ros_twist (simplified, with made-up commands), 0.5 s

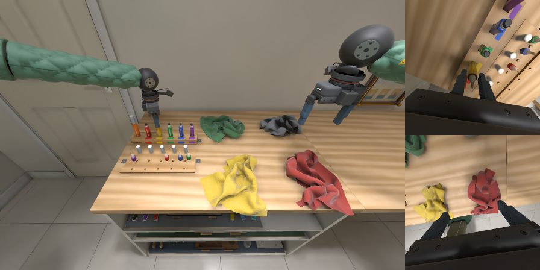R 536 -400 260, 0 0 -100, 0 -100 0, 110. L 742 198 119, 0 0 -100, -96 -26 0, 27. Base. Camera 146 -5 533, 77 -2 -64, -3 -100 0

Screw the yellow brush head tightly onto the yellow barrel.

right_twist: {linear: {x: 0.000, y: 0.000, z: 0.000}, angular: {x: 0.00, y: 0.00, z: 0.00}}
right_gripper: {position: 0.110}
left_twist: {linear: {x: 0.000, y: 0.001, z: 0.000}, angular: {x: 0.00, y: 0.00, z: 0.01}}
left_gripper: {position: 0.026}
cmd_vel: {linear: {x: 0.000, y: 0.000}, angular: {z: 0.000}}
